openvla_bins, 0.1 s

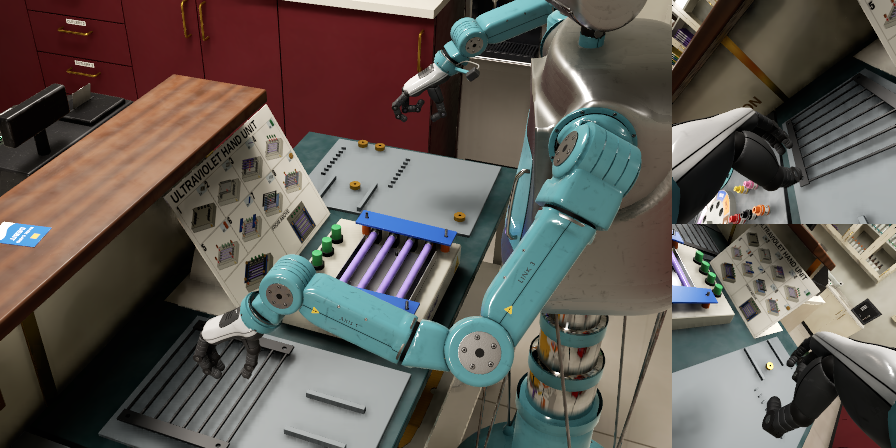R 192 -237 1894, 2 83 56, -100 2 1, 34, tips 15 13 110, 15 81 111, 6 43 74. L -165 231 1300, 2 83 56, 99 8 -15, 30, tips 15 -24 124, 23 -69 125, 7 -70 125. Base. Camera 1070, -2 -83 -56

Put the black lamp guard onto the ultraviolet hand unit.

128 128 128 128 128 128 91 128 128 128 128 128 128 128 128 128 128 128 128 128 128 128 79 128 128 128 128 128 128 128 128 128 128 129 126
